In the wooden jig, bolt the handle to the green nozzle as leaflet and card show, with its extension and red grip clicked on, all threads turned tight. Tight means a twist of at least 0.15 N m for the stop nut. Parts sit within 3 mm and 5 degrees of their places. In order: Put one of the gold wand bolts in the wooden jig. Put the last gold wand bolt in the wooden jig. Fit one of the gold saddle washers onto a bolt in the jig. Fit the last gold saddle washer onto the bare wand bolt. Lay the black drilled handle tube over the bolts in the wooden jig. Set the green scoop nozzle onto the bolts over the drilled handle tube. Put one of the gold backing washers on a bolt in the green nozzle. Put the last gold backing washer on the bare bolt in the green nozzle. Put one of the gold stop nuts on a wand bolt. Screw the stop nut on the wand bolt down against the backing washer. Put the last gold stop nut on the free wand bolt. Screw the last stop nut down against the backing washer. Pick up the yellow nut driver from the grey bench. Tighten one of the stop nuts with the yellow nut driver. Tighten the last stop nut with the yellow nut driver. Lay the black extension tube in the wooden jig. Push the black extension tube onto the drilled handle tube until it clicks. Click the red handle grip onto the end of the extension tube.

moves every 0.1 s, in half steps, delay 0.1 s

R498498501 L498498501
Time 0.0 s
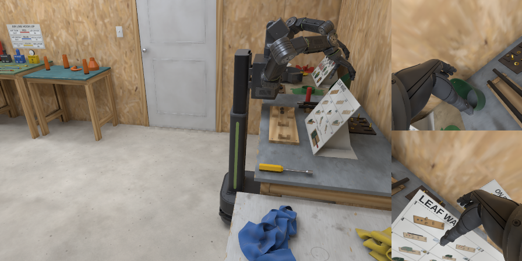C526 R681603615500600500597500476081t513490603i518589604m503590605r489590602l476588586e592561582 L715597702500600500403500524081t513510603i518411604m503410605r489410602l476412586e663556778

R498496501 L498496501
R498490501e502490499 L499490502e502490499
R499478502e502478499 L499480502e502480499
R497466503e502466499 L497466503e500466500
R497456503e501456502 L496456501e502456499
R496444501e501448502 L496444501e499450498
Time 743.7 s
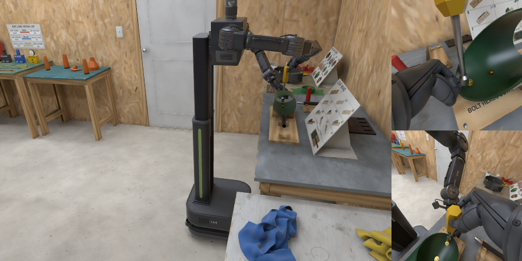C526 R632609684447585500499499600012t511524604i513559604m505538552r491536547l481536542e610561605 L632661689489587451404503527000t517463568i514460605m505464563r491466555l481468550e598585778

Rt508538480i508457475
L496502500i499501500
hold
L496504498i498499500
L496504498i498499500
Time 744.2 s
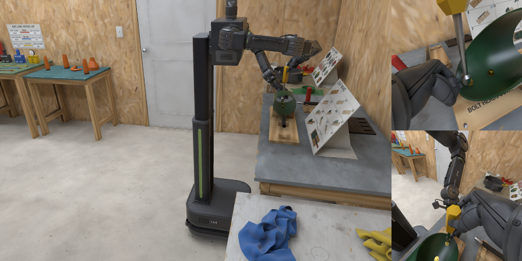C526 R632609684447585500499499600012t512524604i513559604m505538552r491536547l481536542e610561605 L632661689489587451404503527000t517463568i515461604m505464563r491466555l481468550e598585778

R496500496500498502500
R496502494 Li498498500
R496502492
R496502490 L496502498
R496502490 Li497496501
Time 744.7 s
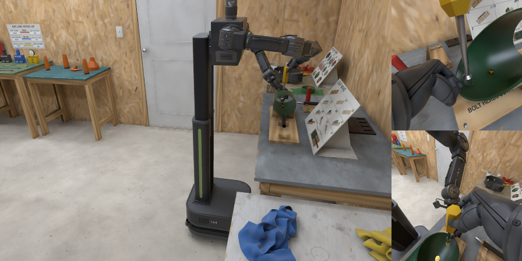C526 R632610683446584500499499600012t513524604i513559604m505538552r491536547l481536542e610561605 L632661689489587451404503527000t517463568i515461604m505464563r491466555l481468550e598585778

R496504492 Li498499500
R496504496 Li497495501
R496506498 Li498499500
R496506498 L498504498i497496501
R498506498 Li499502500
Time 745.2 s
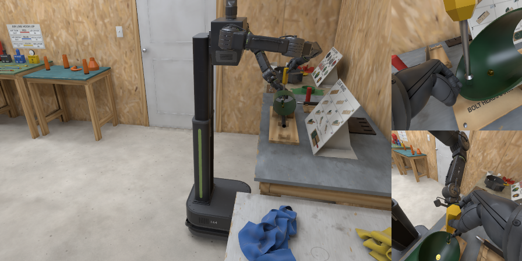C526 R632611682446584500499499600012t513524604i513559604m505538552r491536547l481536542e610562604 L631661689489587451404503527000t517463568i514460604m505464563r491466555l481468550e598585778

R498506498 Li499503499
R498508498 L496502498i500503499
R496498498
hold
Li499501499
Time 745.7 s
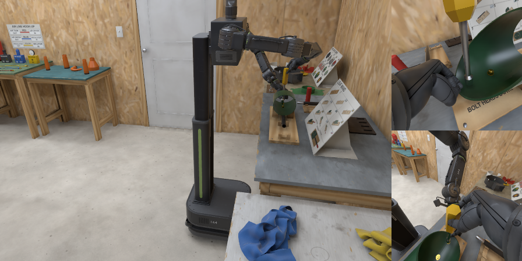C526 R632611682446584500499499600012t514524604i513559604m505538552r491536547l481536542e610562604 L631661689489587451404503527000t517463568i515463603m505464563r491466555l481468550e598585778

Li500502499
hold
hold
R498498498498504500500 L498500498i500502499
R498500496498512500500 L498502498i500503499
R498500496500520500500
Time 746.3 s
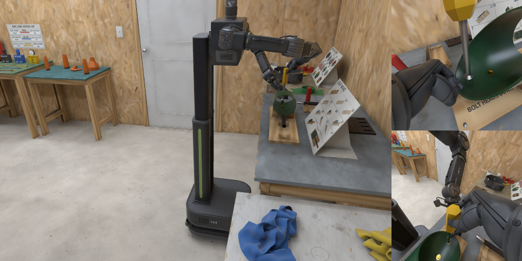C526 R632611682446584500500500600012t513524604i513559604m505538552r491536547l481536542e610562604 L631662689489587451404503527000t517463568i516465602m505464563r491466555l481468550e598585778

R496500494500524498500 L498502498i500503499
R496500494500524498500
R496500494500526500500 L496502498
R496500496500526500500 L496504500
R498500496500526500500
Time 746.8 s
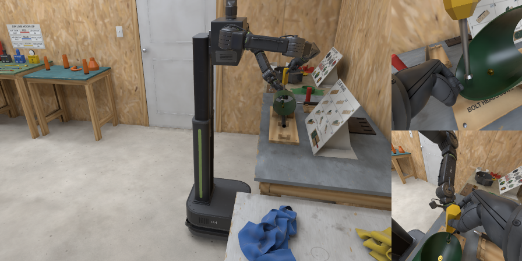C526 R632611682447585509517500598012t513524604i513559604m505538552r491536547l481536542e608560598 L631662689489587451404503527000t517463568i516468601m505464563r491466555l481468550e598585778

R498500496500522500500
R498500496500516500500 Li500499500
R496500498500512500500
R496500498500510500500 Li499498501
R496500498500508500500 Li499497502
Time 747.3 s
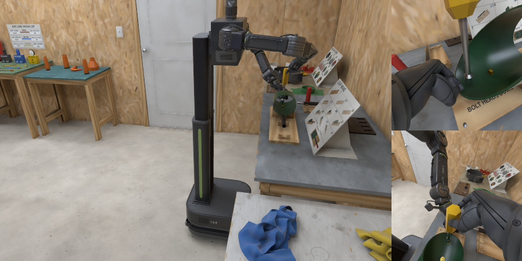C526 R632611682449585517531500595012t513524604i513559604m505538552r491536547l481536542e607559593 L631662689489587451404503527000t517463568i516469600m505464563r491466555l481468550e598585778

R496500498500508500500
R496500498500508500500
R498500496500508500500
R498500496500508500500
R498500498500508500500 Li499497501
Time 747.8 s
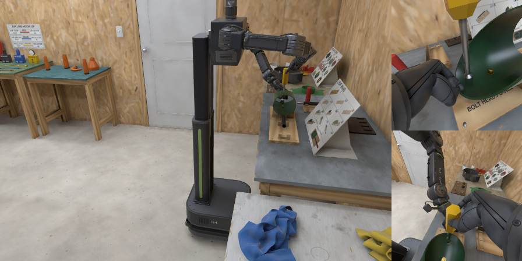C526 R632611682450585520536500593012t513524604i513559604m505538552r491536547l481536542e607558591 L631662689489587451404503527000t517463568i516469601m505464563r491466555l481468550e598585778

R498500498500508500500 Li499496501
R498500498500508500500 Li498495502
R496500498500512500500 Li498494503
R496500498500518500500
R496500496500520500500
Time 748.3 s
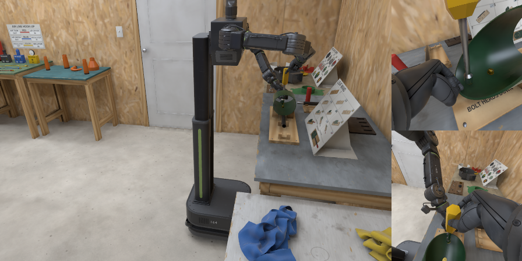C526 R632611682452585523543500590012t513524604i513559604m505538552r491536547l481536542e606556589 L631662689489587451404503527000t517463568i516468601m505464563r491466555l481468550e598585778

R498500496500516500500
R498500496500512500500
R498500498500508500500
R496500498500508500500 L500502498
R496500498500508500500 Li498493503
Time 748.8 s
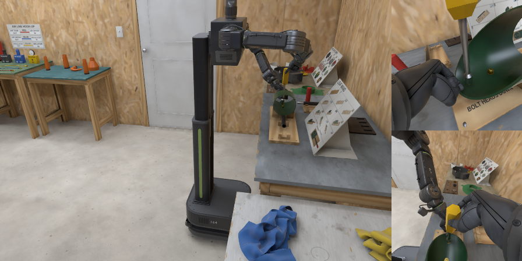C526 R632611681455585528552500585012t513524604i513559604m505538552r491536547l481536542e605553587 L631662689489587451404503527000t517463568i516468601m505464563r491466555l481468550e598585778

R498500498500508500500t504537479
R498502498500508500500
R498500498500508500500 L500504498
R498500498500508500500 Li498492503
R498500498500508500500
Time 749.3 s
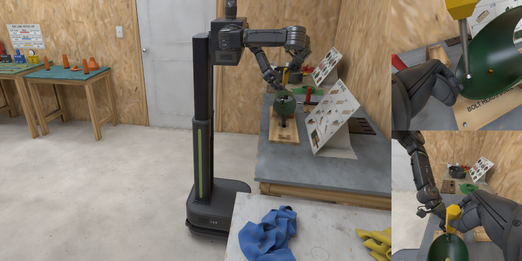C526 R631611681457585531557500582012t513524604i513559604m505538552r491536547l481536542e605549587 L631662689489587451404503527000t517463568i516468601m505464563r491466555l481468550e598585778

R496502498500508500500 L498502498
R496500498500512500500
R496500498500518500500
R496500496500522500500 Li498493503
R496500496500524500500 L500504498
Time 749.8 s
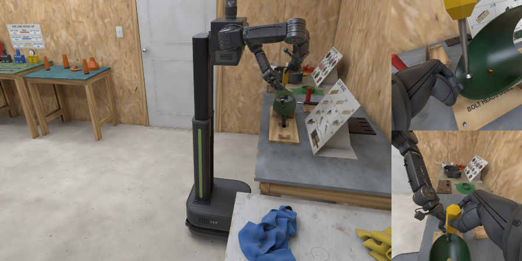C526 R631611682460584535565499576012t513524604i513560604m505538552r491536547l481536542e605542589 L631662689489587451404503527000t517463568i516467601m505464563r491466555l481468550e598585778

R496500496500524500500 Li498494503
R498502496500526500500
R498502496500526500500 L498502498i498495503
R496500496500526500500
R496500496500522498500
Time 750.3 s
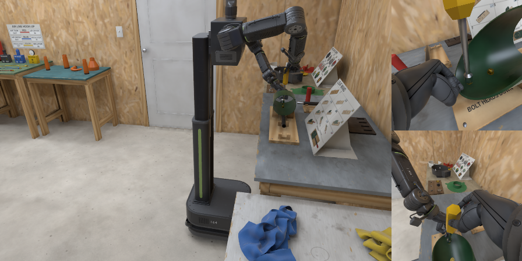C526 R631611681467584542578499563012t513525604i513560604m505538552r491536547l481536542e604531593 L631662689489587451404503527000t517463568i516468601m505464563r491466555l481468550e598585778

R496500498498516498500
R496502498498512500500
R496502498500510500500 Li498494503
R496500498500508500500 Li498493503
R498500498500508500500
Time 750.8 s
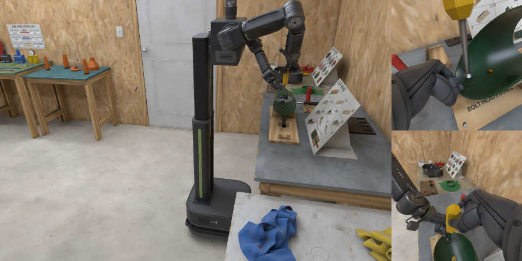C526 R631611681472585545584499554012t513525604i513560604m505538552r491536547l481536542e604525597 L631662689489587451404503527000t517463568i516468601m505464563r491466555l481468550e598585778

R498502498500508500500 L500504498i498495502
R498502498500508500500 Li498495501
R498502498500508500500 Li498495501
R498500498500508500500 L500502500i498494502
R498502500500508500500 Li498493502
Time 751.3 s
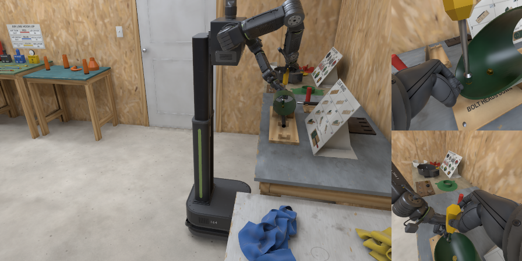C526 R631611681475585547588499548012t513525604i513560604m505538552r491536547l481536542e604523599 L631662689489587451404503527000t517464568i516466602m505464563r491466555l481468550e598585778

R498502500500508500500 Li498492502
R496500500500512500500 L500504498i498492502
R494500498500516500500t505536481i508456474 Li497491502
R496500498500522500500 L500504498
R496502498500524500500 L500502498i497490503
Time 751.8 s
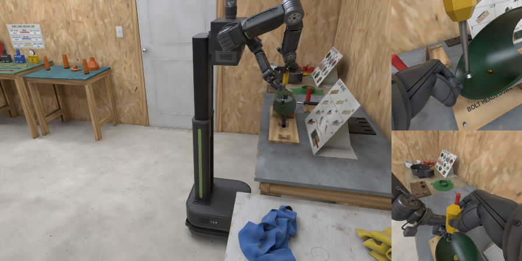C526 R631611681479585549592499540012t513525604i513560604m505538552r491536547l481536542e603521601 L631662689489587451404503527000t517464568i515465603m505464563r491466555l481468550e598585778

R496502498500524500500 Li497490503
R496500498500524500500 Li497490503
R496500498500526500500 Li497490503
R496500498500526500500 Li497489503
R496502498500526498500 Li496488503
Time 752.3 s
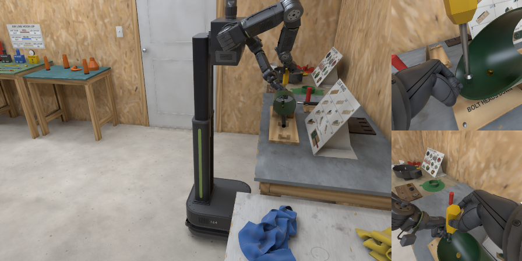C526 R631612681489585552597499522012t513524604i513560604m505538552r491536547l481536542e603519606 L631661689489587451404503527000t517463568i515463603m505464563r491466555l481468550e598585778

R496502498500524498500 Li496486503
R496502496500524500500
R496504498500526500500 L500502498i496487503
R496504498500526500500
R496504498500526500500 L502504500
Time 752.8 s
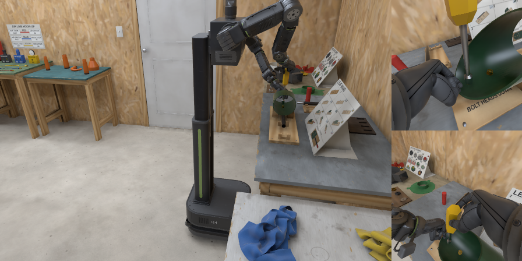C526 R631612681499585553600499504011t511525603i514560605m505538552r491536547l481536542e603518609 L631661689489587451404503527000t517463568i514459605m505464563r491466555l481468550e598585778

R498504498500522500500
L502504500
Rt510535481
hold
L500502498
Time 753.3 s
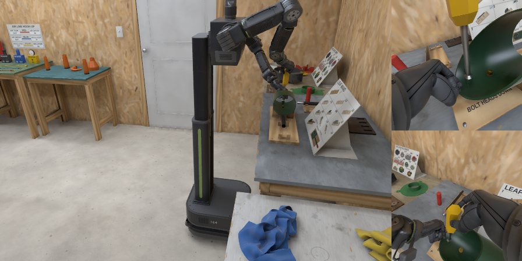C526 R630612681504585553600499493011t510525603i514560605m505538552r491536547l481536542e604519611 L631661689489586451404503527000t517463568i514457605m505464563r491466555l481468550e598585778

hold
Li497493501
R498498498500500500500 Li498495501
R498500498500498500500 Li498497500
R498502500500494498500e506516484 Li498496501
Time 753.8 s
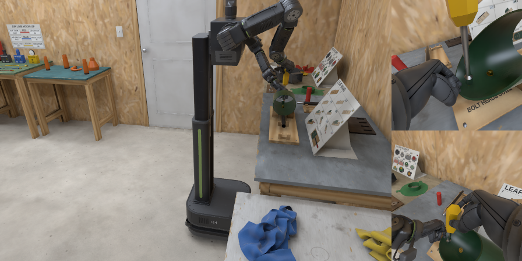C526 R631612681504585553600499493011t511525603i514560605m505538552r491536547l481536542e604519611 L631661689489587451404503527000t517463568i514456606m505464563r491466555l481468550e598585778

R498502500502494498500e507522478 Li498496500
R500502500502492498500e507522474 Li498497500
R500502498500492500500e503516476 Li499498500
R500500500500492500500e503518478 Li499500500
Rt509536481i508456474e503518478 L498504500i499502500
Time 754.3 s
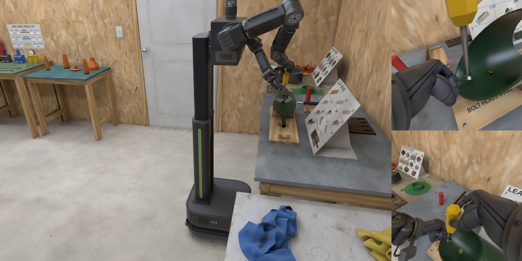C526 R631612681501585553600499499011t512525603i514560605m505538552r491536547l481536542e605522607 L631661689489587451404503527000t517463568i514456605m505464563r491466555l481468550e598585778

R498498500 Li500503499
R498498498500502498500e504516486 Li500504499
R496496498500506498500e504516488 Li500505498
R496496500500508500500e504516488 L496502500i500505498
R496496500502510500500e504516490 Li500505498
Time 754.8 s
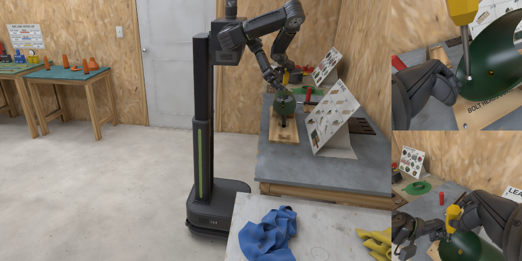C526 R631612681502585553600499499012t512525604i513560604m505538552r491536547l481536542e605525603 L632661689489587451404503527000t517463568i515460604m505464563r491466555l481468550e598585778

R498496498e504516488 Li500504499
R498494498e504516486 L496502498i500501500
R498492498500500498500e502514482 Li500502499
R498490498500496498500e499512480 L498504498i500503498
R496486496e497508480 Li500503499
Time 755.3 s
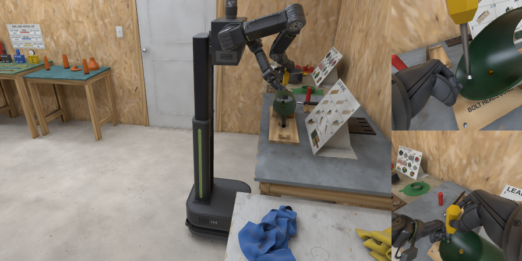C526 R631612681503585553600499497012t511525604i513560604m505538552r491536547l481536542e606528601 L631662689489587451404503527000t517463568i515465602m505464563r491466555l481468550e598585778

R496482498e498506482 Li500503499
R496484498e498500488
Rt511537480i510457475 L494504500
hold
L494504500
Li500498501
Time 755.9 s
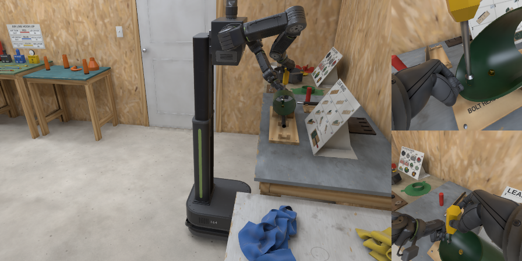C526 R631611681502585553600499498012t511524604i512560604m505538552r491536547l481536542e606530598 L632661689489586451404503527000t517463568i516469600m505464563r491466555l481468550e598585778

hold
R498486496 L494504500i499497501
R498478496e494492490
R498474496500496500500e491496478 Li499496502
R498476496500484500500t508539477i509458476e491508466 L494504500
R500480496500474498500e489510458 Li498492505
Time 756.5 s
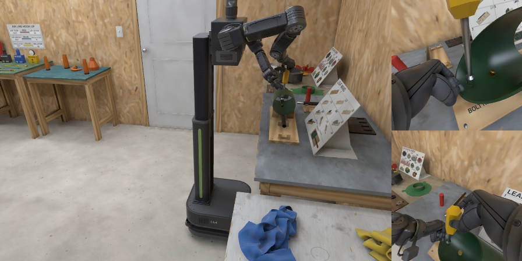C526 R631608681501585553600499500012t513524604i512560604m505538552r491536547l481536542e605530597 L632661689489587451404503527000t517463568i517470599m505464563r491466555l481468550e598584779

R498492496500468500500e491514464 L496500496i498493503
R500498496500468500500t502538478e491504474 Li498493503
R502498498502466500500 L500504496
R502498498502466500500
R500498500500466500500 L498504498
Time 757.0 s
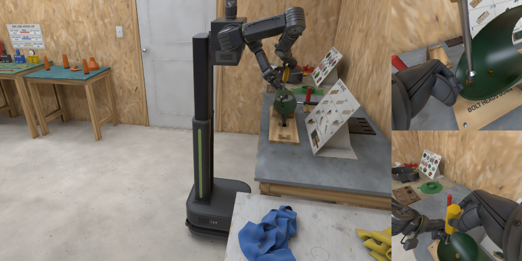C526 R631607681489585552597499523011t514525604i512560604m505538552r491536547l481536542e603531590 L631661689489587451404503527000t517463568i516468600m505464563r491466555l481468550e598585779

R500496500500466500500 L498502498
R500498498500466500500
R500496498500466500500t503537478i509457476
R500498498500466500500 L498502498
R502496500500466500500
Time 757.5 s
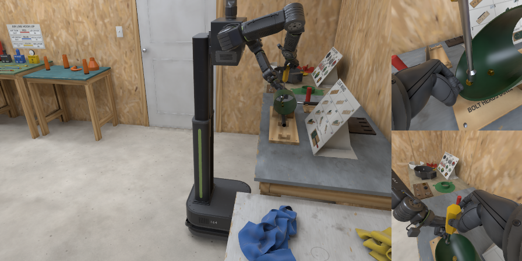C526 R631606681476585547588499547011t513525604i512560604m505538552r491536547l481536542e602527591 L631661689489587451404503527000t517463568i516468600m505464563r491466555l481468550e598585778

R500496500500466500500 Li498495503
R500496500500466500500
R500496500500468500500
R500498500500468500500e507496524
R500498500500466500500
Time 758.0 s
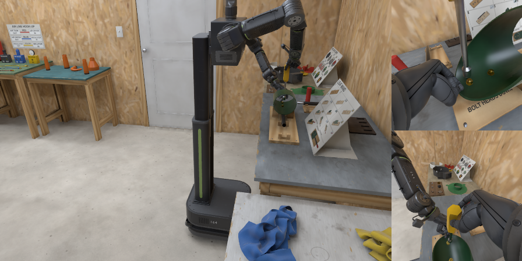C526 R631606681465585540574499568011t509526603i513561604m505538552r491536547l481536542e603523597 L631661689489587451404503527000t517463568i516468601m505464563r491466555l481468550e598585779

R500498498500466500500 L498502498i499494502
R500498500500466500500e508512518
R500496500500466500500 Li498493503
R500496500500466500500e510522510
R500496500500466500500e512528508
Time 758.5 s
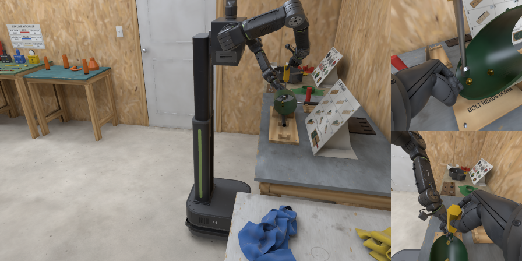C526 R631606681456585530554499584011t508526603i513561604m505538552r491536547l481536542e604524601 L631661689489587451404503527000t517463568i516467601m505464563r491466555l481468550e598585779

R500496500500466500500e514534506
R500498500500466500500e514536510
R500498502500466500500e514540510 L498502498
R498498502500466500500
R498498502500468500500t509536479e512540512
